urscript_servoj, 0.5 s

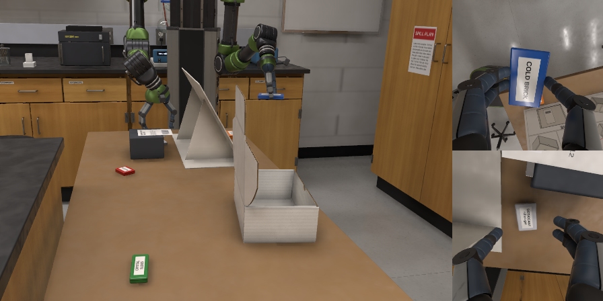R joints -18 28 66 39 -103 80, 568 8 68, 0 0 -100, 55 -83 0, 83, tips 0 -51 145, 12 49 147, -12 49 146. L joints 35 -14 135 15 -83 145, 364 409 173, 0 17 -98, 100 0 0, 53, tips 0 34 145, 12 -35 147, -12 -36 146. Torso joints 638. Base. Camera 2115 450 464, -95 -12 -29, -13 99 3
servoj([-0.3108, 0.4839, 1.1575, 0.6892, -1.8005, 1.4021]) # right
rq_move(87) # right
set_thumb([0.000, -0.051, 0.145]) # right
set_index([0.012, 0.049, 0.147]) # right
set_middle([-0.012, 0.049, 0.146]) # right
servoj([0.6127, -0.2443, 2.3640, 0.2662, -1.4496, 2.5246]) # left
rq_move(148) # left
set_thumb([0.000, 0.034, 0.145]) # left
set_index([0.012, -0.035, 0.147]) # left
set_middle([-0.012, -0.036, 0.146]) # left
set_torso([0.638])
set_base([0.000, 0.000, 0.0000])

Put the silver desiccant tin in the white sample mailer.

servoj([-0.3145, 0.5125, 0.9594, 0.6730, -1.6609, 1.3040]) # right
rq_move(122) # right
set_thumb([0.000, -0.041, 0.145]) # right
set_index([0.012, 0.041, 0.146]) # right
set_middle([-0.012, 0.039, 0.146]) # right
servoj([0.6129, -0.2443, 2.3649, 0.2664, -1.4503, 2.5247]) # left
rq_move(178) # left
set_thumb([0.000, 0.019, 0.142]) # left
set_index([0.012, -0.016, 0.143]) # left
set_middle([-0.012, -0.029, 0.145]) # left
